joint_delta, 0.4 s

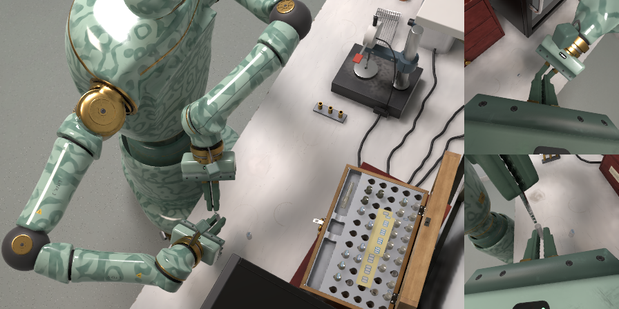R joints 72 87 -74 116 -60 67 -105, 412 -270 80, -1 82 -58, 100 0 -1, 9. L joints 120 -17 -91 89 -124 72 -147, 412 -267 181, 28 -50 -82, -87 -50 0, 4. Torso joints 184. Camera 771 -576 1301, -30 34 -89, 86 50 -10

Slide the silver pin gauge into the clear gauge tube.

R500500500500500500500491 L491503490508490493511496
